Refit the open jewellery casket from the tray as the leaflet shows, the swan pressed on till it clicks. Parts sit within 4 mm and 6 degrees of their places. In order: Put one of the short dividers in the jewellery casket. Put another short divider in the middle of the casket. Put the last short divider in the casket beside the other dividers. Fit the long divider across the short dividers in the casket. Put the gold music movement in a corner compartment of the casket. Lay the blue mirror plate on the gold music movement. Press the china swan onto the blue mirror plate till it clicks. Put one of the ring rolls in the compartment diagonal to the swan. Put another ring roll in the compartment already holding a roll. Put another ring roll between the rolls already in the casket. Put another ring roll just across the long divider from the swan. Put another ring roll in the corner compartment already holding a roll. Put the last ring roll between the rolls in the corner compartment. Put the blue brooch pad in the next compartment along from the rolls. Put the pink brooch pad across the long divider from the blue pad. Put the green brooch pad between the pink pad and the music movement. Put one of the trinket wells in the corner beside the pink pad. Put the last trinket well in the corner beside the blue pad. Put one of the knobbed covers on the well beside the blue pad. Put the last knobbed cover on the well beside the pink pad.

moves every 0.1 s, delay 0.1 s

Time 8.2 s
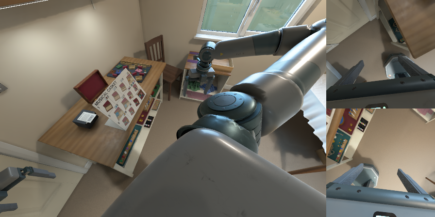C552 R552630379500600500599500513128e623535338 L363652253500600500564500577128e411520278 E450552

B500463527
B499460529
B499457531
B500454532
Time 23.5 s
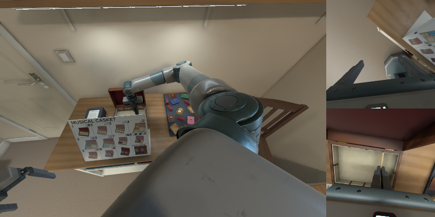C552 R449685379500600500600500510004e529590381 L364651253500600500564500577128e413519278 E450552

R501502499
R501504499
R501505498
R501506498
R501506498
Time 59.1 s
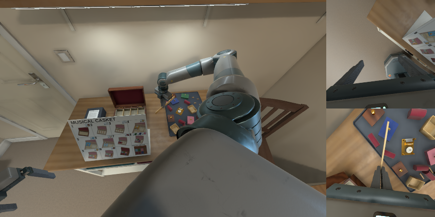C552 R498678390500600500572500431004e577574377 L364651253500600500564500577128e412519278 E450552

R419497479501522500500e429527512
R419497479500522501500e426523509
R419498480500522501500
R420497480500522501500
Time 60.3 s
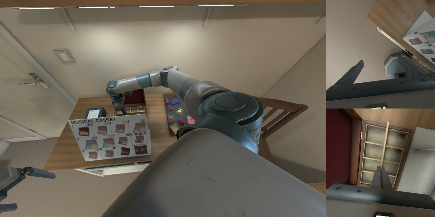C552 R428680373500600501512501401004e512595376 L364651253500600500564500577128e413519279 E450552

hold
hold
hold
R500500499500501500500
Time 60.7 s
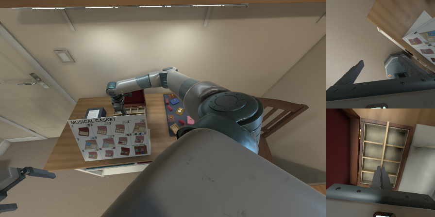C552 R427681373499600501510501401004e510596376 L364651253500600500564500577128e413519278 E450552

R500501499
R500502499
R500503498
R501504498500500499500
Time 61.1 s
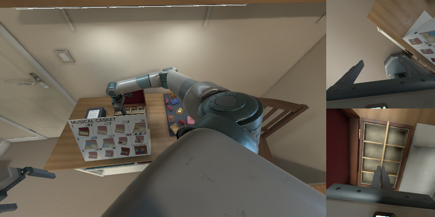C552 R427682373499600501509501400004e510596376 L364651253500600500564500577128e413519278 E450552

R501504498
hold
R500501499500500500500
hold
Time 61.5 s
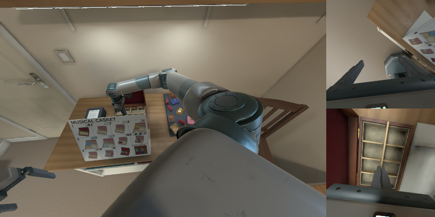C552 R427684373500600500509500400004e510597375 L364651253500600500564500577128e413519278 E450552

hold
hold
R501500499
R501502499
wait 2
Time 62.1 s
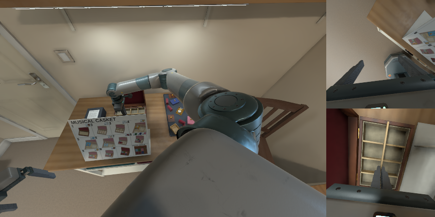C552 R427684373500600500509500400004e510597375 L364651253500600500564500577128e413519278 E450552

hold
hold
R500500499
R500502499
R500504499
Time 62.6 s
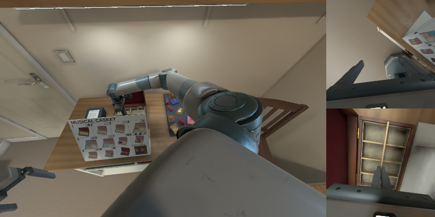C552 R427685373500600500509500400004e510597375 L364651253500600500564500577128e413519278 E450552

R500505499
R501506499
R500505498
R500505498
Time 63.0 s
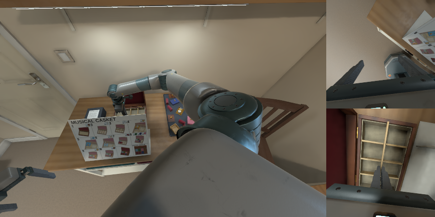C552 R427687373500600500509500400004e509598374 L364651253500600500564500577128e413519278 E450552

R500505499
R500505499
R500505499
R500504499
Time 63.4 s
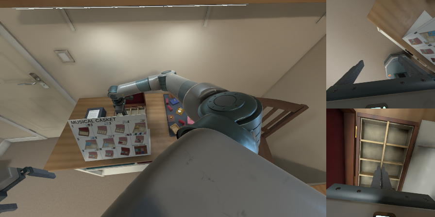C552 R427689373500600500509500400004e509599374 L364651253500600500564500577128e413519279 E450552

hold
hold
hold
R501500498500500500510
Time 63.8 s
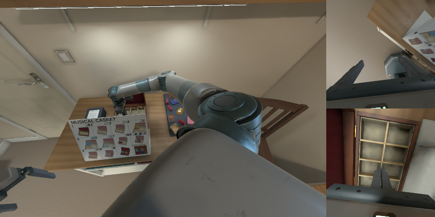C552 R427690374500600500509500400004e509600374 L364651253500600500564500577128e413519279 E450552

hold
hold
R500498499
R500493499
R500483499
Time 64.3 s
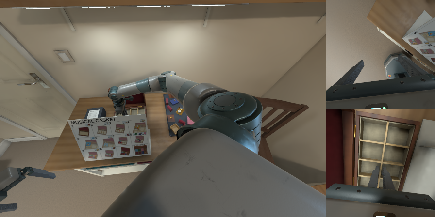C552 R427690373500600500509500400014e509600373 L364651253500600500564500577128e413519278 E450552

R505475499500506500500
R514473501500516500500
R532478503500526500500
R553485506500532500500
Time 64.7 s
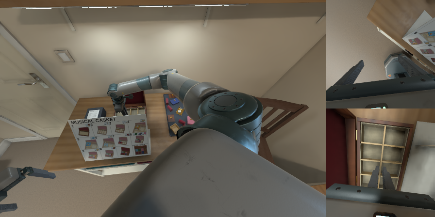C552 R428684374500600500503500400014e512597375 L364651253500600500564500577128e413519279 E450552

R569492508500535500500
R578495510500538500500
R580497510499541500500
R580498509499543500500
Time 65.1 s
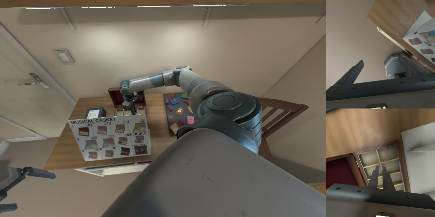C552 R449680376499600501463500407014e532595379 L364651253500600500564500577128e413519278 E450552

R579498509499543499500
R579498509500543499500e570479495
R580498509500542499500e567473493
R580498509500543500500
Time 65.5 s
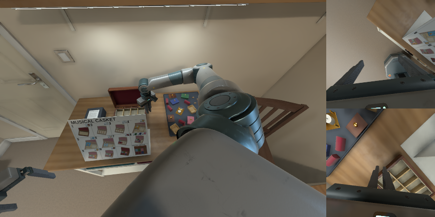C552 R476680380499600500422500437014e558590379 L364651253500600500564500577128e412519278 E450552

R580498509499543500500
R580498510499543500500
R580498510499541499500
R579498509500539499500
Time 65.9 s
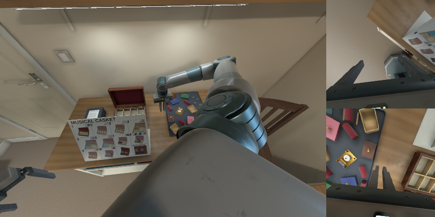C552 R506680384499600500401499490014e586575373 L364651253500600500564500577128e412519278 E450552

R574500508500537499500
R565503508500536500500
R549506506500530500500
R530509503500522500500
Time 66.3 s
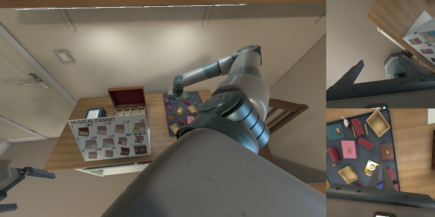C552 R528680387500600500404500529014e596565369 L363651253500600500564500577128e412519278 E450552

R513508500500514500500
hold
R501501499
hold
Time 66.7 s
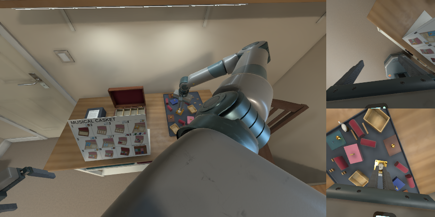C552 R536683388499600500413499548014e599562367 L363651253500600500564500577128e412519278 E450552

hold
R501505499501500499500
R500511499
R500514498500499499500
R500513498
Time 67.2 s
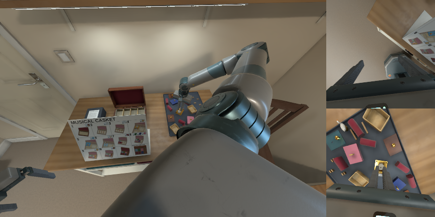C552 R536685389500600500413500549014e598563367 L363651253500600500564500577128e412519278 E450552

R500509499
hold
hold
hold
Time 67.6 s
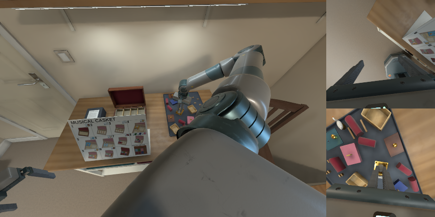C552 R536689388501600500412501548014e597566368 L363651253500600500564500577128e412519278 E450552

R500499499501500500486
hold
hold
hold
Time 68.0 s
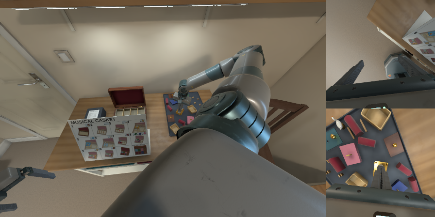C552 R536689389501600500412500548003e597566368 L363651253500600500564500577128e412519278 E450552

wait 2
R500489498
R500478498500499500500
R497471499500490500500
R492470498500478500500
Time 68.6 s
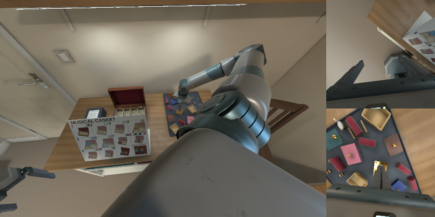C552 R536687388500600501412500548003e598564367 L363651253500600500564500577128e412519278 E450552

R477474497500465500500
R463480495499457500500
R448487494499452499500
R439492493499451500500
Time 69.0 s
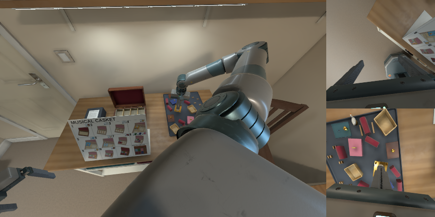C552 R527677388500600500400500508003e595566369 L363651253500600500564500577128e412519279 E450552

R435496492500450500500e459536518
R437497492500450500500
R438497492500449500500
R438498493500450501500
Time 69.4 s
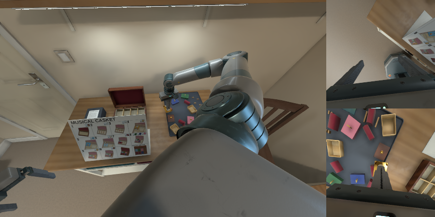C552 R508676386501600500410501457003e585575373 L363651253500600500564500577128e412519278 E450552

R438498493500450501500
R438498493500450501500
R438497492500449501500
R438498492500449501500e441516510
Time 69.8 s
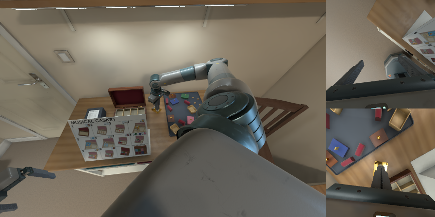C552 R487676384501600499450500414003e569585378 L364651253500600500564500577128e412519278 E450552

R438498492501450501500
R438498492501450501500
R435497492501451501500
R432497492500452500500
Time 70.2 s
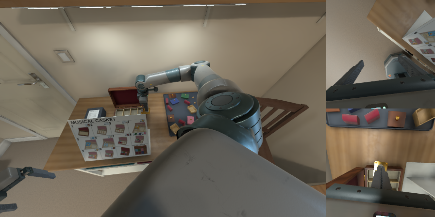C552 R466676381500600500508500400003e549589381 L364651253500600500564500577128e412519278 E450552

R427497493500452500500
R425497494500452500500
R428497495501451501500
R435497497501450501500
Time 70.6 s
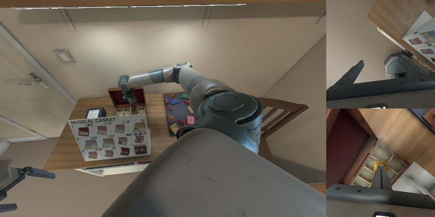C552 R442676380501600499561499420003e525592380 L364651253500600500564500577128e413519278 E450552

R444497501501450502500
R452498505500451502500
R458501510500454501500
R462504514501460501500
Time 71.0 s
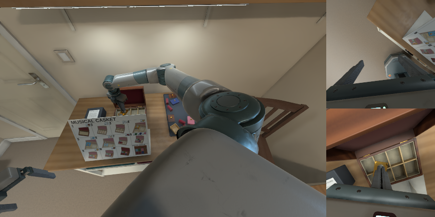C552 R420675380500600499597500474003e501590375 L364651253500600500564500577128e413519279 E450552

R472508512501470501500
R484510507501481501500
R495508502501490500500
hold
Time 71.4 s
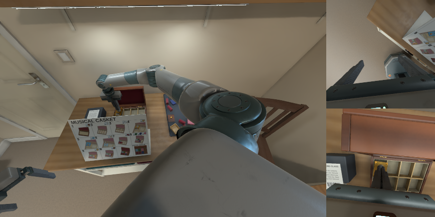C552 R411678384500600499600500506003e494590372 L364651253500600500564500577128e413519278 E450552

hold
hold
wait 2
R500499499
R500500499499499500500
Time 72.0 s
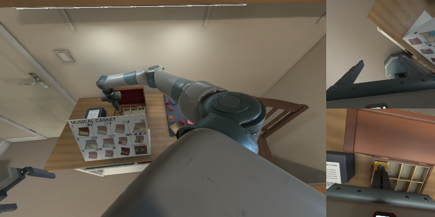C552 R411679384500600500599500510003e493591371 L364651253500600500564500577128e413519278 E450552

R500502498
R500504498
R500505499
R501505499
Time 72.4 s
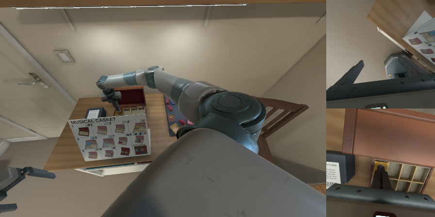C552 R410680384500600499599500511003e492591370 L364651253500600500564500577128e413519278 E450552

R501505499
R501505499
R501505499
R501505499
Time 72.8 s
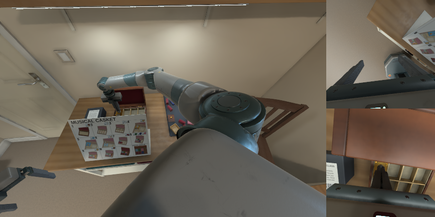C552 R410683384500600499599500511003e492592370 L364651253500600500564500577128e413519278 E450552

R500505498
R500505498
R500505498
R501505498
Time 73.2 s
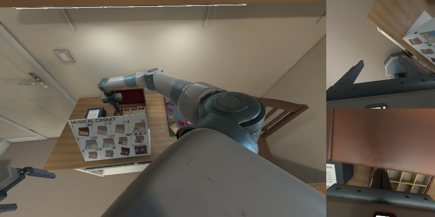C552 R411685384500600499599500511003e491593369 L364651253500600500564500577128e413519278 E450552

R501505499
R501505499
hold
hold
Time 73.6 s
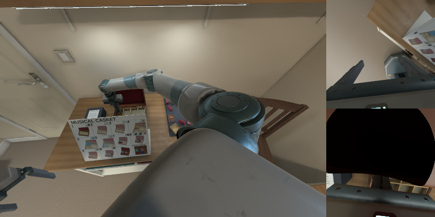C552 R411687384500600499599500511003e491594368 L364651253500600500564500577128e413519278 E450552

hold
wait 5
R501498499501500500510
hold
hold
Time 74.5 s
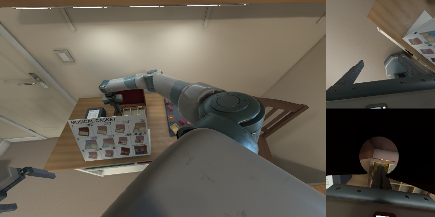C552 R411688384500600499599500511008e491595368 L364651253500600500564500577128e413519278 E450552

hold
R500493498
R500483498
R508476495499507500500
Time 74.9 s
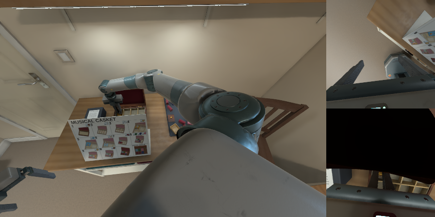C552 R411687384500600499599500511013e491594369 L364651253500600500564500577128e413519278 E450552

R522475490498518499500
R542482483497527498500
R558489475497530497500
R570495471497533496503
